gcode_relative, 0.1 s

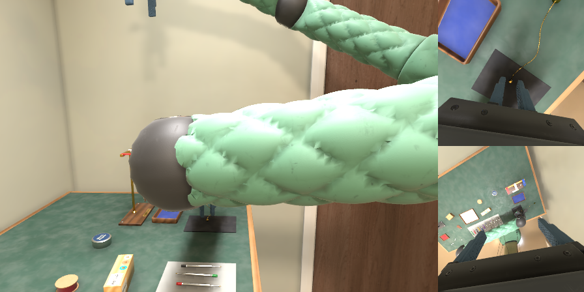R 906 -243 651, 0 0 -100, 0 -100 0, 110. L 745 -301 34, 6 -10 -99, -84 -55 1, 24. Camera 482 509 418, 26 -95 -19, -97 -26 -1

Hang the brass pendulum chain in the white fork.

T1 G91 G1 X0.0 Y-0.1 Z0.0
T2 G91 G1 X0.0 Y-0.1 Z0.0
